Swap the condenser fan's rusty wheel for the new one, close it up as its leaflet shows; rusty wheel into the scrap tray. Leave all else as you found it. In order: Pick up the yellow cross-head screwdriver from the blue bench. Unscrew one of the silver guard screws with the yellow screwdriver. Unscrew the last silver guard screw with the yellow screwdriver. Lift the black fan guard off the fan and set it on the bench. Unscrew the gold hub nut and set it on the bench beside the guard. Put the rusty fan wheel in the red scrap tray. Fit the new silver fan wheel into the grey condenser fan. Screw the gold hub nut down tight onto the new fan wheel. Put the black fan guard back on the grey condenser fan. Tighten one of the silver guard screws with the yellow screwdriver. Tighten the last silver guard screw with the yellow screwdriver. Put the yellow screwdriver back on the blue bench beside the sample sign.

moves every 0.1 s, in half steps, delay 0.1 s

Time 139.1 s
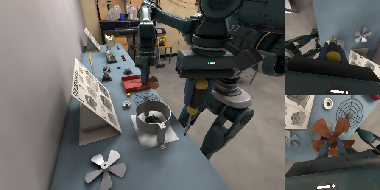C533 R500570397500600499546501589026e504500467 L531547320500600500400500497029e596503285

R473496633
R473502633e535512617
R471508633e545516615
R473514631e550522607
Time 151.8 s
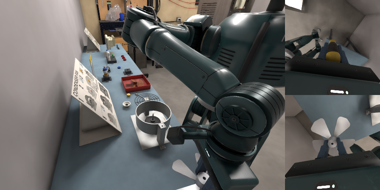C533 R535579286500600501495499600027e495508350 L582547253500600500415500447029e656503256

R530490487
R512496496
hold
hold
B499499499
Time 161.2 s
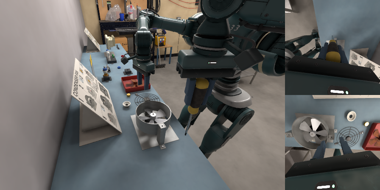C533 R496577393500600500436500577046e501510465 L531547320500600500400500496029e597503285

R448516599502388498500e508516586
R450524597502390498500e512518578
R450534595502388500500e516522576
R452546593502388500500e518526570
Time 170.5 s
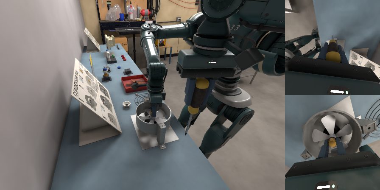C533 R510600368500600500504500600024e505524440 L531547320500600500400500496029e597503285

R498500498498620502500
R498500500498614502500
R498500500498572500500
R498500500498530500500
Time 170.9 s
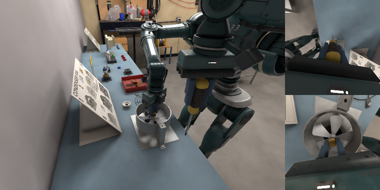C533 R510601368500600501575500566024e505524439 L531547320500600500400500496029e597503285

hold
hold
R498500500500500502513
hold
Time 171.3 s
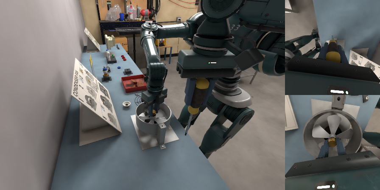C533 R510601368500600500579500561024e505524439 L531547320500600500400500496029e597503285

hold
hold
R500500500500492500500
R502500500500454498500
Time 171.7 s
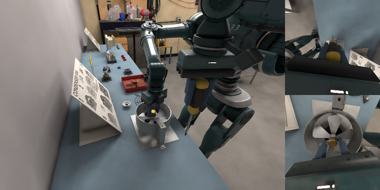C533 R510601368499600500579500562037e505523439 L531547320500600500400500496029e597503285

R502500500500412498500
R502500500500390500500
R500500500502386500500
R500500500502386500500
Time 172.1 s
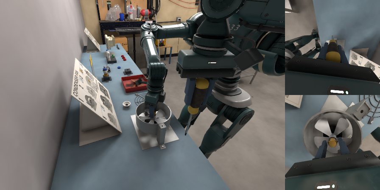C533 R510601368500600500528500596037e505524440 L531547320500600500400500496029e597503285

R500500500502386500500
R500500500500386500500
R500500500500386500500
R500502500502386500500
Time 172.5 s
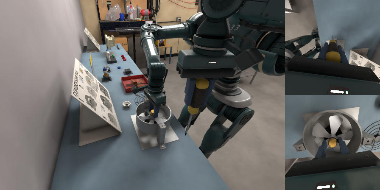C533 R510600368500600500449500586037e505525440 L531547320500600500400500496029e597503285

R500502500502384500500
R500500500502384498500
R500498500502386498500
R500500500500386500500
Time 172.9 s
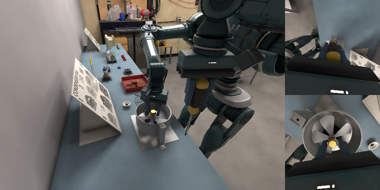C533 R510601368500600500402500520037e505526440 L531547320500600500400500496029e597503285

R500500500500386500500
R500500500502384500500
R500500500502386500500
R500500500502386500500
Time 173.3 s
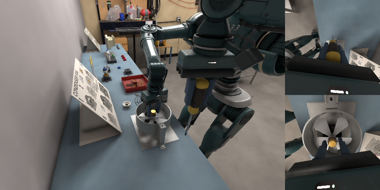C533 R510601368499600500419500441037e505526440 L531547320500600500400500496029e597503285

R500500500502386498500
R500500500502386498500
R500500500500386500500
R500500500500384500500
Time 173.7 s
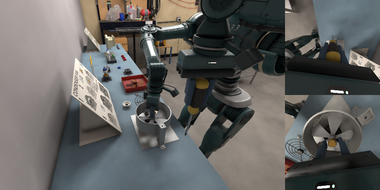C533 R510601368500600500487500401037e505527440 L531547320500600500400500496029e597503285

R500500500502384500500
R500500500502386500500
R500500500502388498500
R500500500502402498500
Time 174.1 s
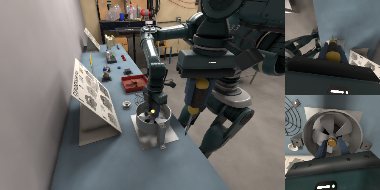C533 R510601368499600500565500424037e505527440 L531547320500600500400500496029e597503285

R500500500500420500463
R500500500500452500500
R500500500
hold
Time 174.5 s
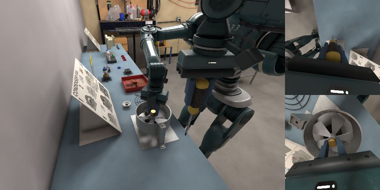C533 R510601368500600500593500462025e505527441 L531547320500600500400500496029e597503285

R500500500500508500500
R500500500500548500500
R500500500500594502500e500494500
R500500500498616502500
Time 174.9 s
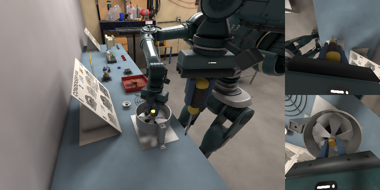C533 R510601368500600500582500442024e505527440 L531547320500600500400500496029e597503285

R500500500498620502500
R500500500498622500500
R500500500498620500500
R500500500498622500500e500496500
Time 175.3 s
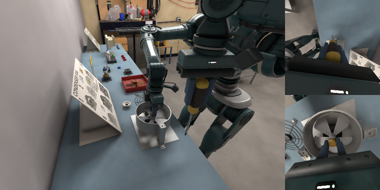C533 R510601368500600500508500400024e505527440 L531547320500600500400500496029e597504286

R500500498498620500500
R500500498498620502500
R500500498498622502500
R500500498498622502500
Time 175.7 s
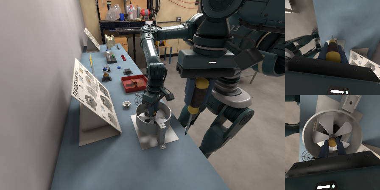C533 R510601368500600501429501429024e505526440 L531547320500600500400500497029e597503286

R500500498498620502500e500490502
R500500498498622502500
R500500498498620502500
R500500498498622502500
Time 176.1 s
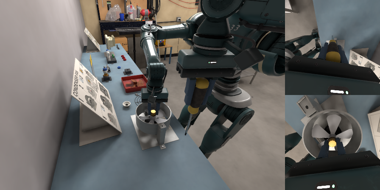C533 R510601368501600501400501509024e505525440 L531547320500600500400500496029e597503285

R500500498498620504500
R500500498498620504500
R500500498498622502500
R500500498498622500500
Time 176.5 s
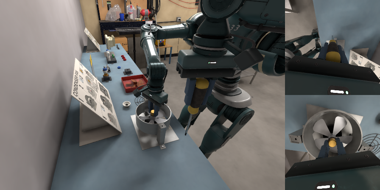C533 R510601368500600500443500582024e505525440 L531547320500600500400500496029e597503285

R500500498498620500500
R500500498498622502500e500490498
R500500500498622502500
R500500500498622500500
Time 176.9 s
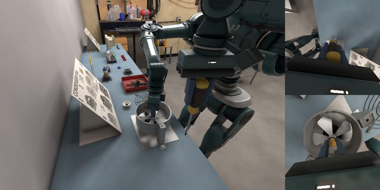C533 R510601368500600500526500597024e505524440 L531547320500600500400500497029e597503285

R500500500498612500500
R500500500498574500500
hold
hold
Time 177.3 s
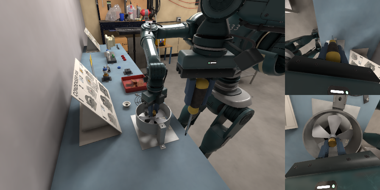C533 R510601368500600500579500562024e505524439 L531547320500600500400500496029e597503285

hold
R500500500500500502513
hold
hold
hold
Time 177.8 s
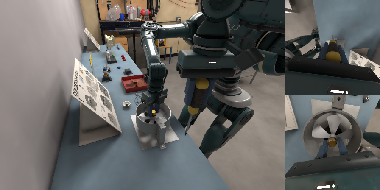C533 R510601368499600500579500561036e505524439 L531547320500600500400500496029e597503285

R498500500500476500500
R500500500500432498500
R500500500502398498500
R500500500502386500500
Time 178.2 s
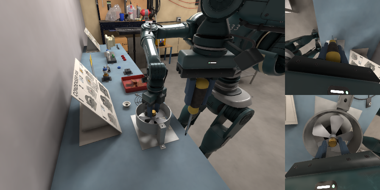C533 R510601368500600500564500577037e505524439 L531547320500600500400500496029e597503285

R500500500500384500500
R500500500500386500500
R500500500502386500500
R500500500502384500500
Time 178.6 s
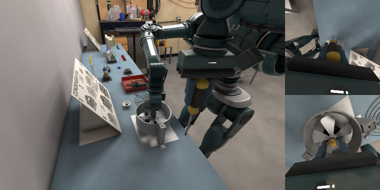C533 R510601368500600500488500599037e505525440 L531547320500600500400500496029e597503285

R500500500502386500500
R500500500500386498500
R500500500500386498500
R500500500502386500500
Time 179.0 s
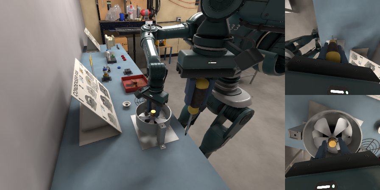C533 R510601368500600500418500558037e505526440 L531547320500600500400500496029e597503285

R500500500502386500500
R500500500500386500500
R498500500500384500500
R500500500502384500500
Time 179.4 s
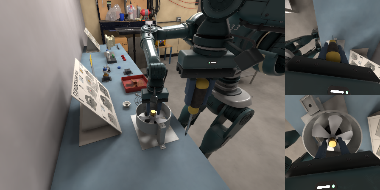C533 R510601368500600500402500480037e505526440 L531547320500600500400500496029e597503285

R500500500502386500500
R500500500502388498500
R500500500502384498500
R500500500502384500500
